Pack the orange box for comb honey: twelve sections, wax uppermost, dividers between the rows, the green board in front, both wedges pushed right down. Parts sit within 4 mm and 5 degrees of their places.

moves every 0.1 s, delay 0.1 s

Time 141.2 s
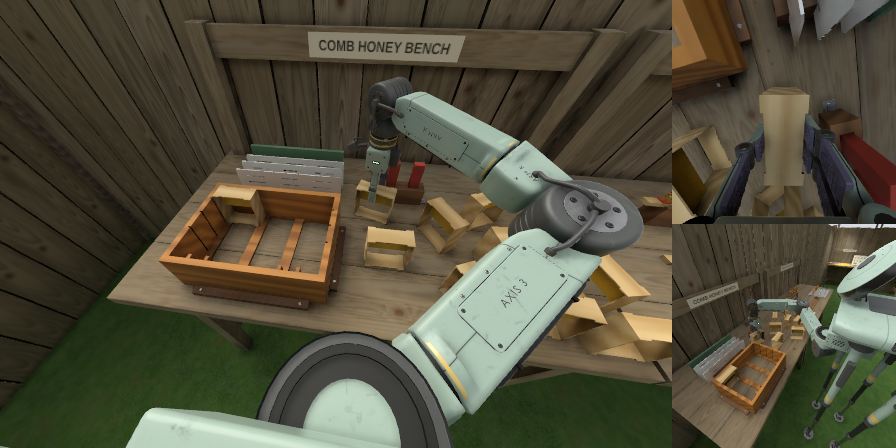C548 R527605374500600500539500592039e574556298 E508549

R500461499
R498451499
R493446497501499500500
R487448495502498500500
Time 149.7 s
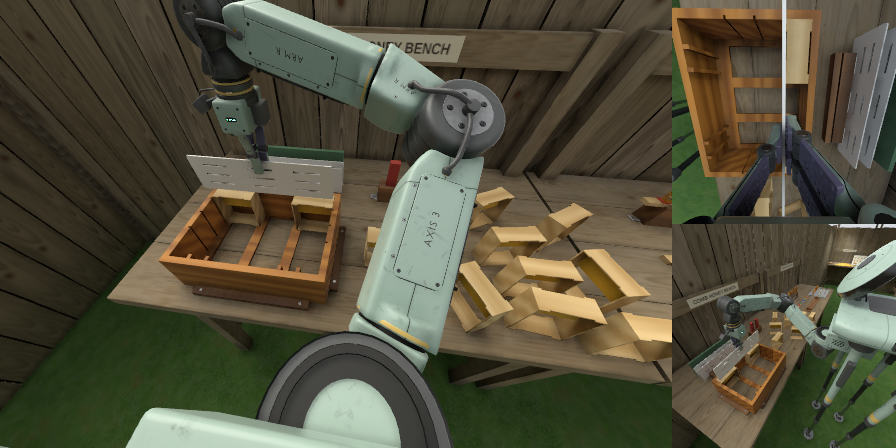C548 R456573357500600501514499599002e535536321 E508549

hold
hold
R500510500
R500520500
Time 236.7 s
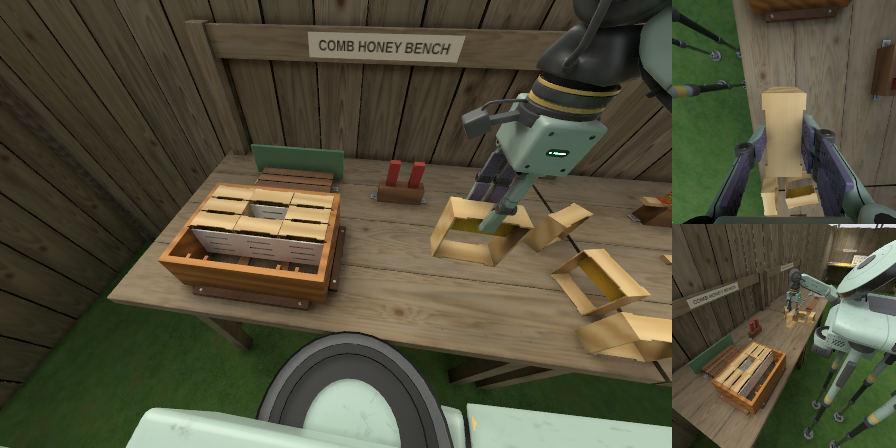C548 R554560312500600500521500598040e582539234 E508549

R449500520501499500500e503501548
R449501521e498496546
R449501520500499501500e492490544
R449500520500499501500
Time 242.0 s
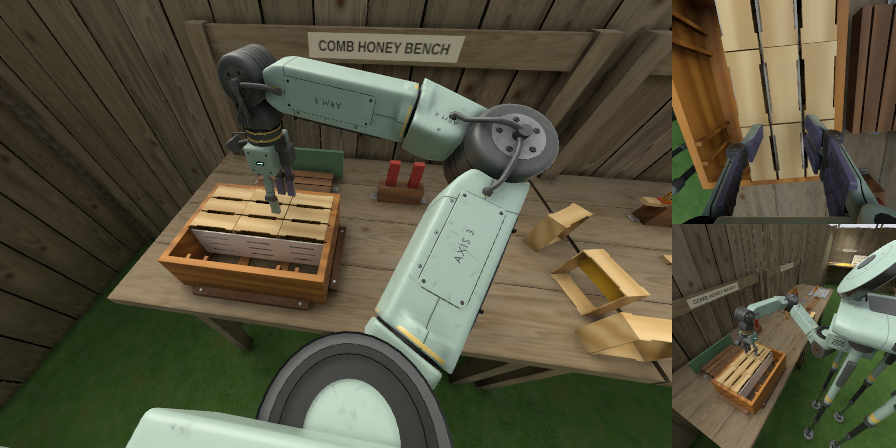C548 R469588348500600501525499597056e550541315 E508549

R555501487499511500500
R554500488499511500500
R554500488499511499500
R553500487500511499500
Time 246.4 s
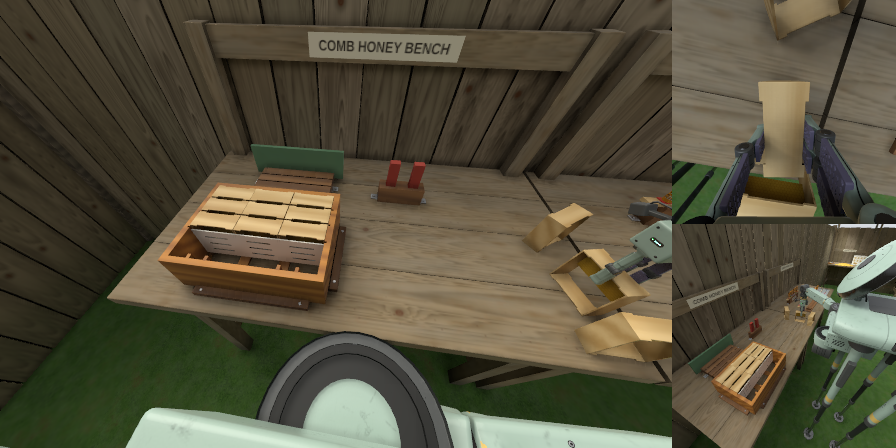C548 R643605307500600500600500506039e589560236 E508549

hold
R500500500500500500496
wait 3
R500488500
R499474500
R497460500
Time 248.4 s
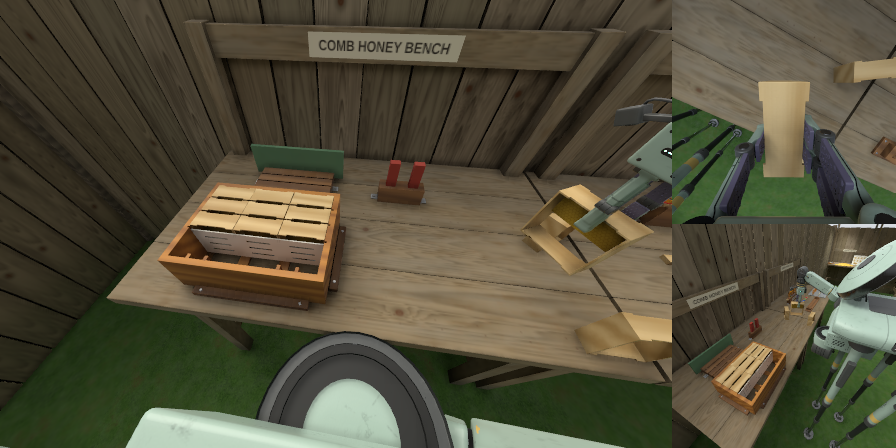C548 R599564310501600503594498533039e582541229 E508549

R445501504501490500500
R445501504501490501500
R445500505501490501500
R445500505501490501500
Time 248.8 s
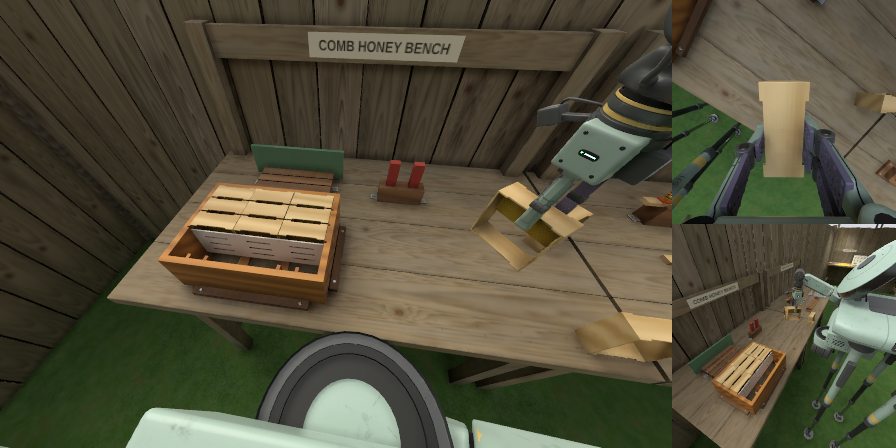C548 R576564312502600505588496547039e581540227 E508549

R446501505502490500500e503500512
R446501505502491500500e503499516
R446501505501491501500e504499522
R446501505501490501500e504499528
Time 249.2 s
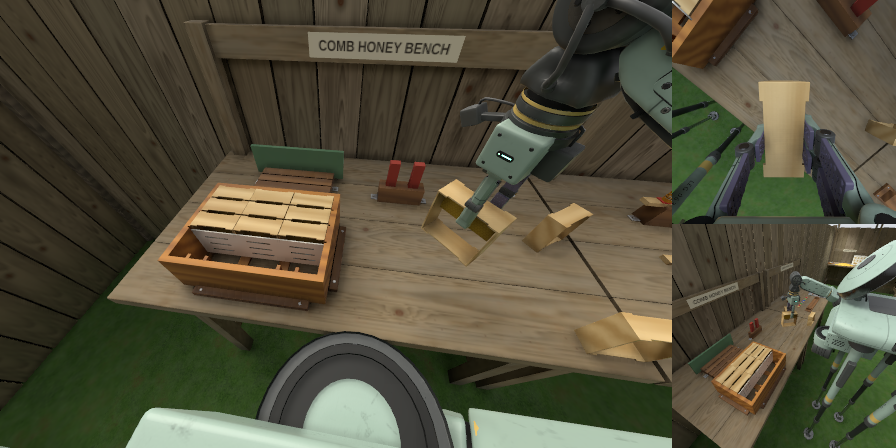C548 R552564314502600507581494558039e581539231 E508549

R444500505501490500500e504500534
R446500505501490500500e502500540
R445500505501490500500e499496544
R446501505501490500500e495493545
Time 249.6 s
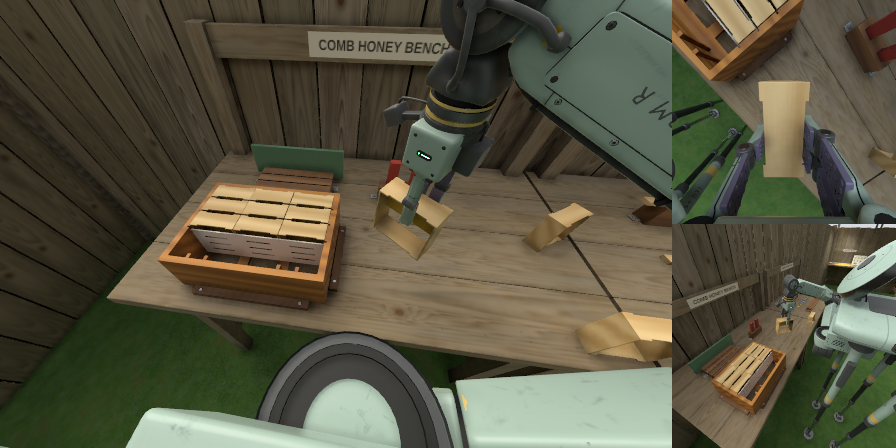C548 R529564316502600509571492570039e583538246 E508549

R446500505501490500500e490490545
R445500505501490500500e485487546
R446500505501491500500e481483541
R446500505501490500500e477486546
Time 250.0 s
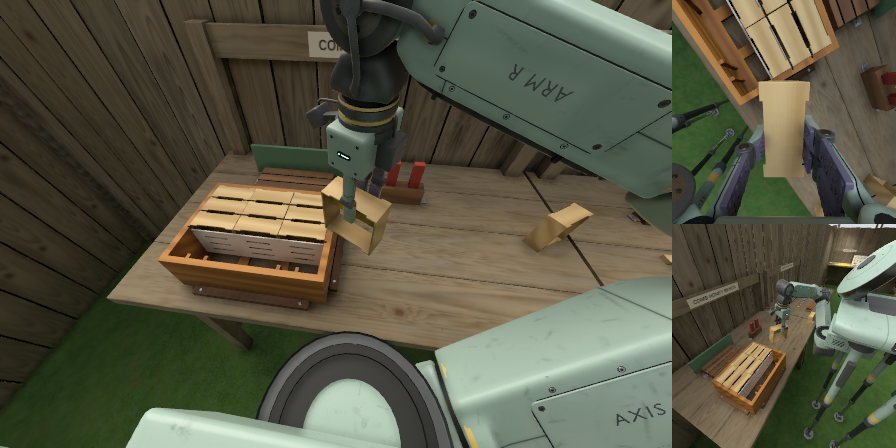C548 R505564318502599510560490580039e578533265 E508549

R446500505501490499500e474492553
R446500505502491499500e469496557
R447500505502491500500e465500557
R446500505501490500500e459501555
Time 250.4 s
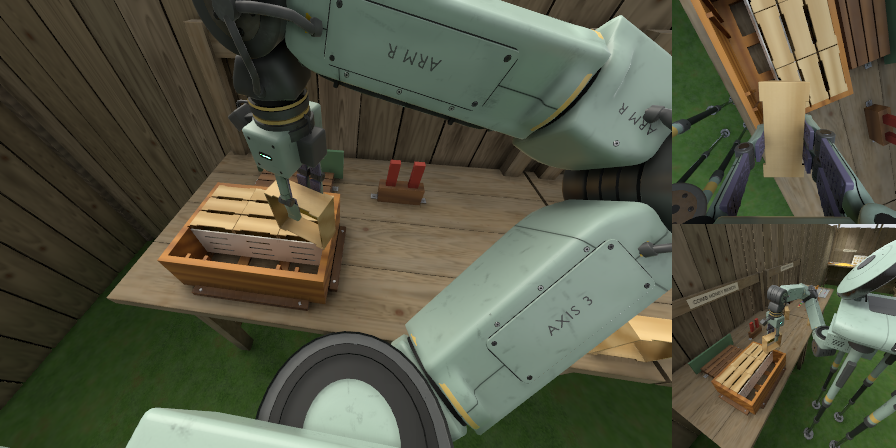C548 R485564320503599512549488586039e566528287 E508549

R446500505501490499500e453503552
R446500505501490499500e451501543
R446500505501490499500e448503539
R445500505502490499500e447500532
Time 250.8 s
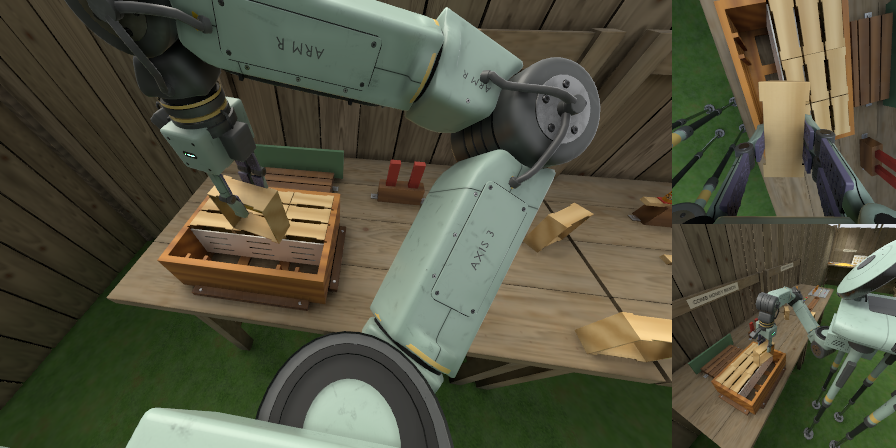C548 R458564322503599513534486593039e546528309 E508549

R446501505502490500500e447504528
R449501505502491500500e448508525
R452503505501492499500e451505518
R461506504501493499500
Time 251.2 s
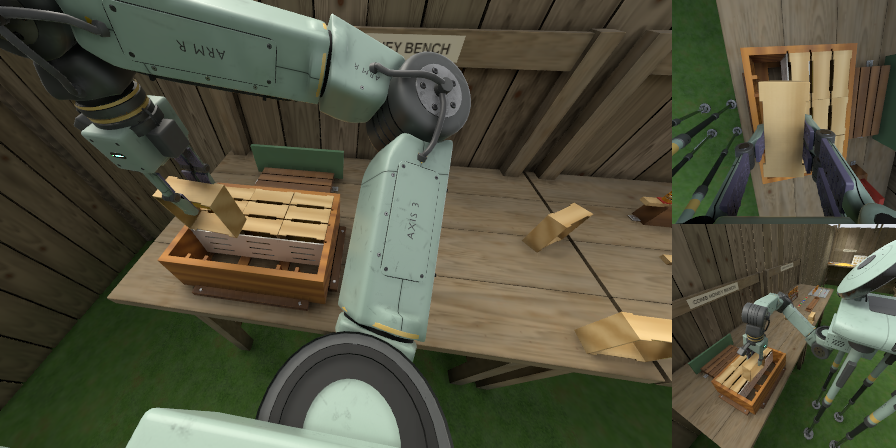C548 R436564324503599516520484597039e523530322 E508549

R472509503501495500500
R485510502501497501500
R497509502
R501506501
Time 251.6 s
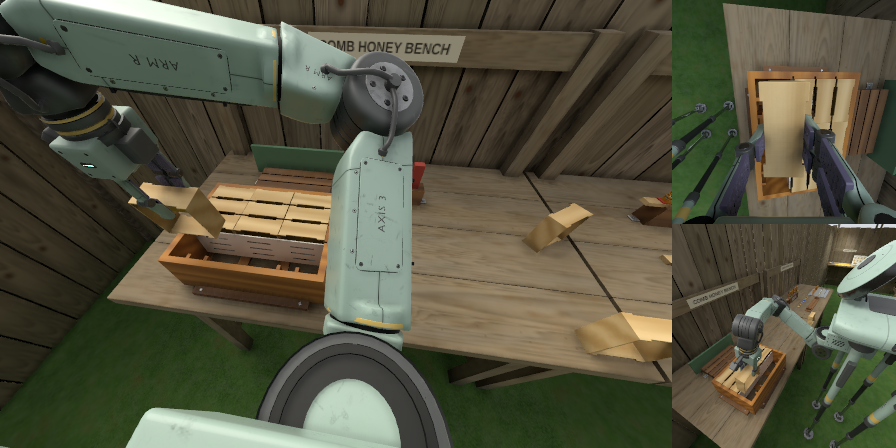C548 R425568324503598517514483598039e511530325 E508549

hold
hold
hold
R500511500
R500524500
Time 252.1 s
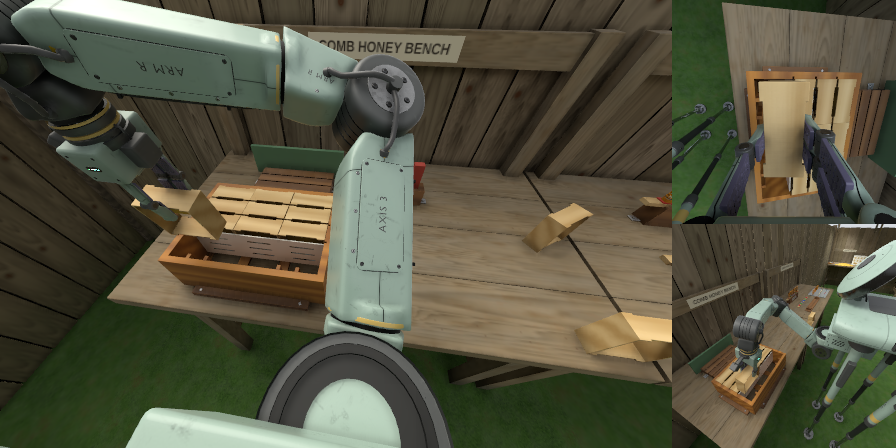C548 R426569325502599517514483597039e511531325 E508549

R500534500
R500539500499500500500
R500544500
R500544500
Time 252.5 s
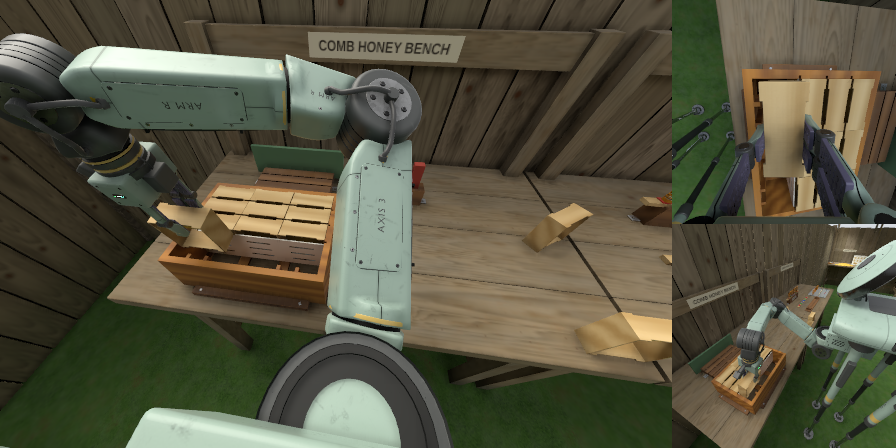C548 R426583325503599517514483598039e512536328 E508549

R499539501
R498530502
R498521502e498512505
R498513501
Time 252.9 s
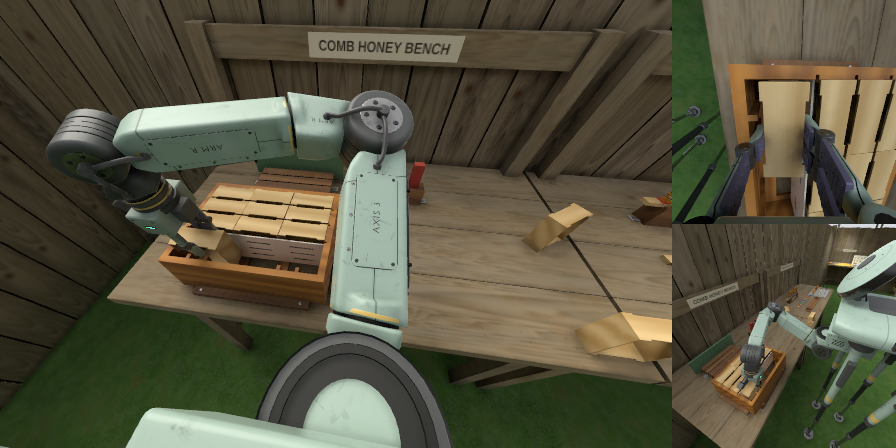C548 R425599325503599516514483598039e513543331 E508549

R499505501
hold
hold
R500500500500500500510
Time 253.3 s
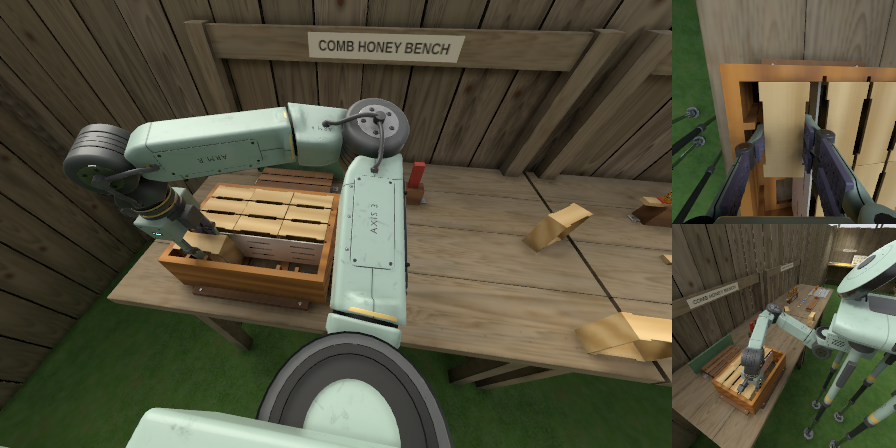C548 R425603325503599516514484598039e512545332 E508549

R500500500500500500506
hold
hold
R500497500
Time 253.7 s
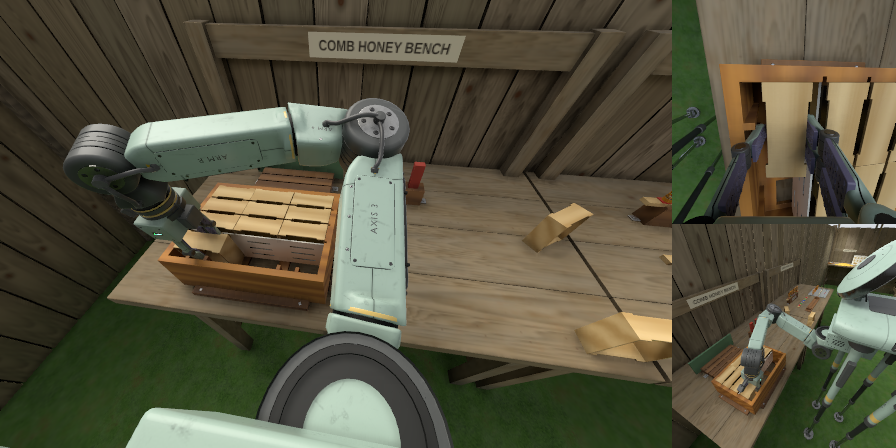C548 R425603325502599516514484598045e512545332 E508549

R500487500
R500474500
R501460500
R507453499
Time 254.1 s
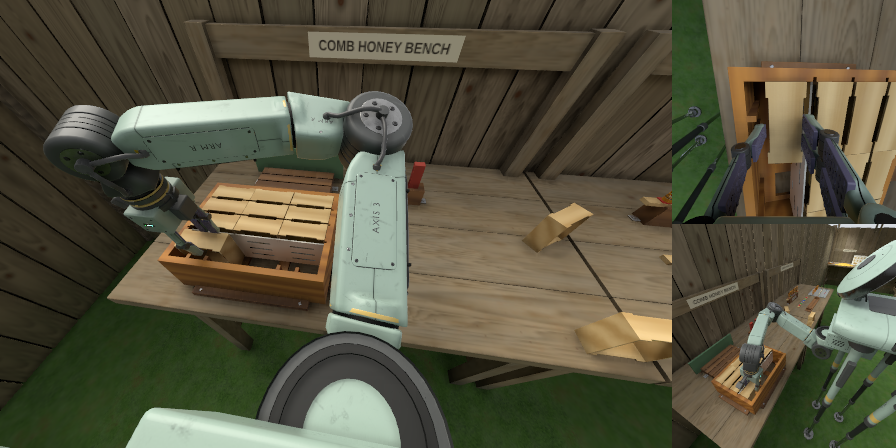C548 R425595325502599516514484598045e512542331 E508549

R525464495
R544481490499500500514
R554493489e550508490
R556499489498500499500
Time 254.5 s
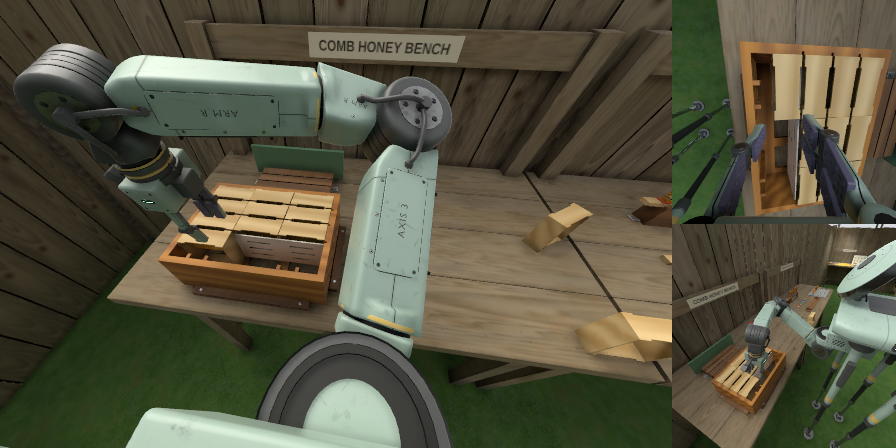C548 R438582323502599516514484598047e522537326 E508549

R556501488498500499500
R557501488
R556501488e554510471
R557501488498500499500e556508462
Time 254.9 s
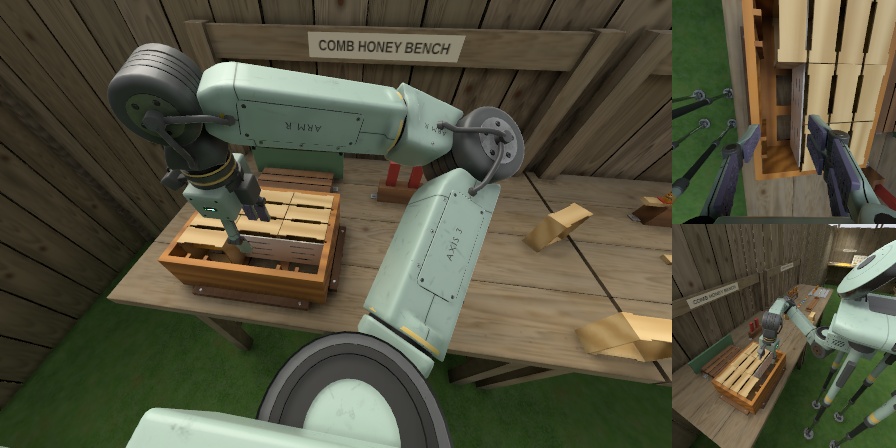C548 R462581318502599515514485598059e545543320 E508549

R556501488497500499500e554507455
R556501488e553502442
R557501488498500500500e550503434
R556501488e543505429
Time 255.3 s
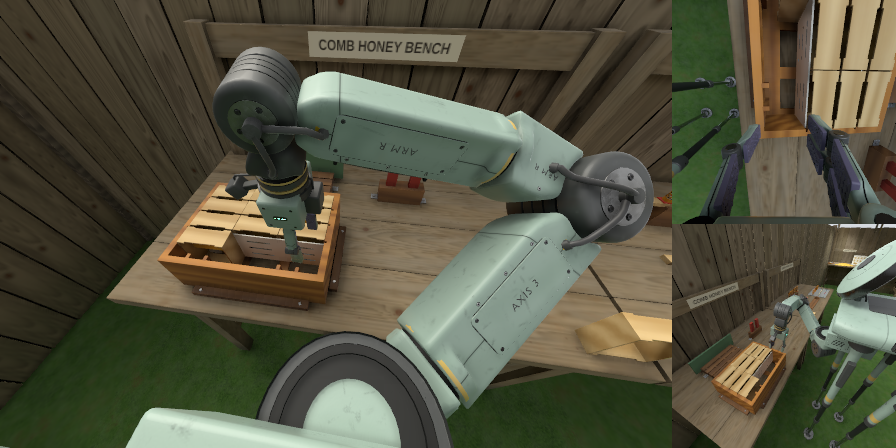C548 R486581312502599512514487598059e569545299 E508549

R555501488498500499500e536503423
R555501488498500499500e527502418
R556500488e518502415
R556500488498501500500e509502417
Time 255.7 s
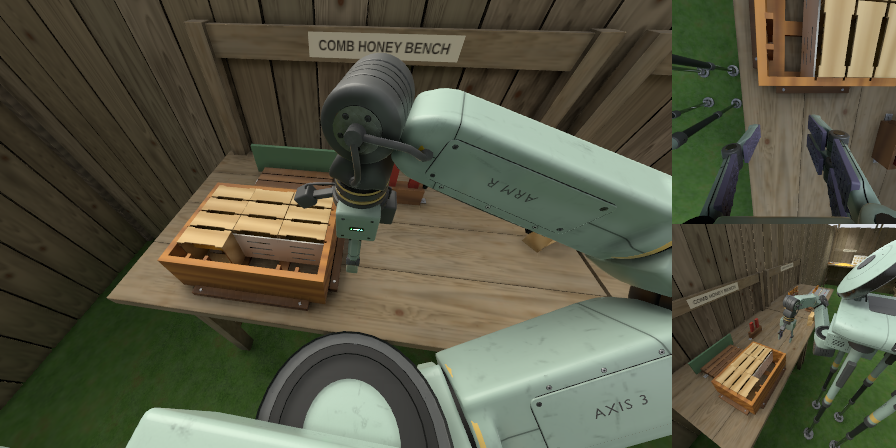C548 R510582307501599510513490599059e585548266 E508549

R555500488e499500422
R555501488498500499500e492498426
R555501489e486497435
R556500489499500499500e484498445
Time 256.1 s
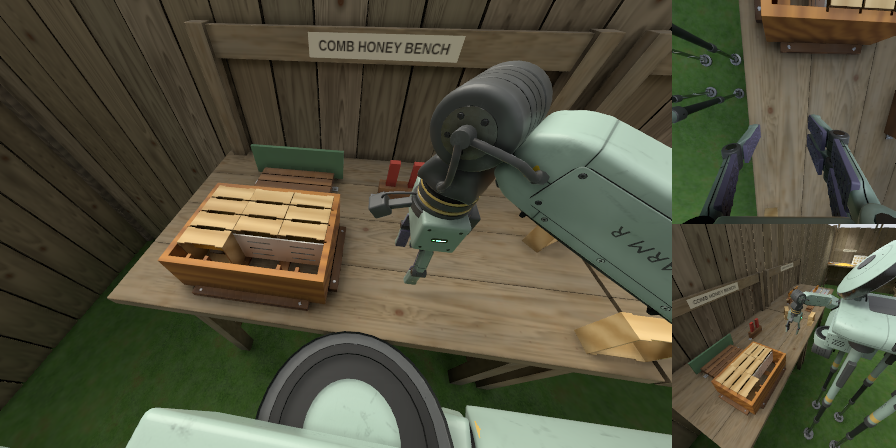C548 R534582302501600508514492599059e586549232 E508549

R555500489e484499455
R555500489499500500500e483496463
R556500489498500500500e486498471
R557500488e485494477
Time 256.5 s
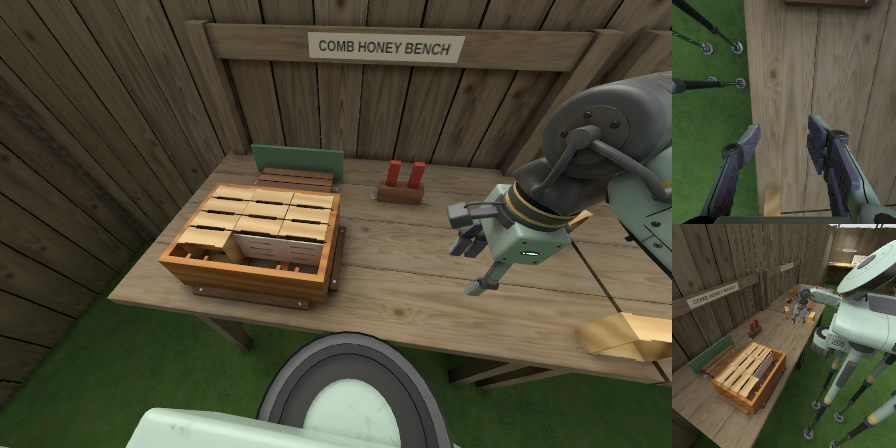C548 R558582297500600506514494599059e579549211 E508549

R556501489499500499500e490498484
R556500489499500499500e495501491
R555501489499500499500e494494495
R556501489498501499500e495492497
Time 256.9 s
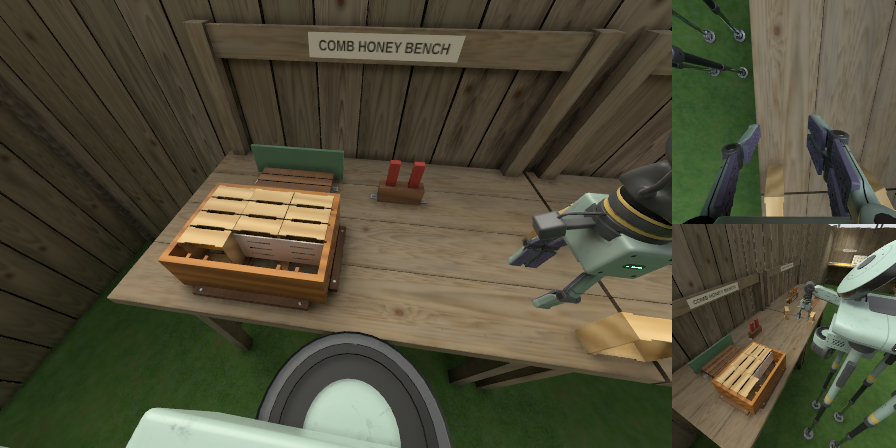C548 R581582292499600505513495599059e575548204 E508549

R557500489e501498503
R556500490499500499500e506504507
R556501489e508504510
R557501489498500499500
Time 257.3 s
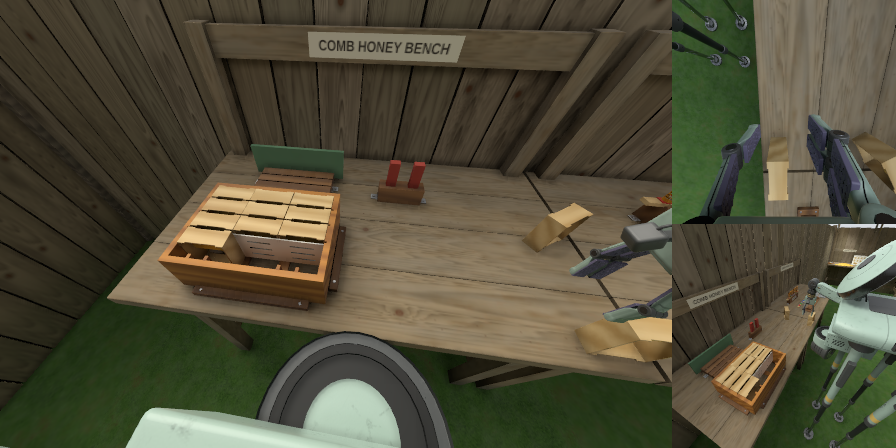C548 R606582287499600503514497599059e574547204 E508549

R556501490
R555502490498500498500
R551507490
R544514492499500499500
